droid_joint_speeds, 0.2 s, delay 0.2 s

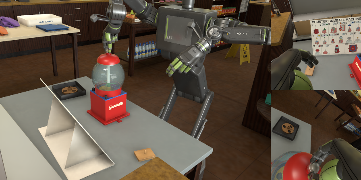R joints 131 17 -135 91 127 -102 171, 436 -201 373, 0 0 -100, -53 -85 0, 18, tips 14 29 125, 23 62 125, 6 62 125, -10 43 56, -22 42 51. L joints 112 74 -110 142 64 -50 90, 380 147 341, -1 -51 -86, -100 0 1, 70, tips 15 -5 125, 24 -89 125, 6 -90 125, -10 -41 66, -21 -39 60. Torso joints 429. Base. Camera 1319 616 722, -73 -53 -43, -60 80 5

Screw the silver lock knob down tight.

[0.26, 0.30, 0.15, 0.91, -1.04, 0.50, -1.24, 0.72, 0.000, -0.007, -0.002, 0.000, 0.006, 0.000, 0.000, 0.005, -0.001, 0.000, 0.000, 0.000, 0.000, 0.000, 0.000, 0.00, 0.00, 0.00, 0.00, 0.01, 0.00, -0.01, 0.28, 0.000, 0.000, 0.000, 0.000, 0.000, 0.000, 0.000, 0.000, 0.000, 0.000, 0.000, 0.000, 0.000, 0.000, 0.000, 0.000, 0.000, 0.000, 0.00]
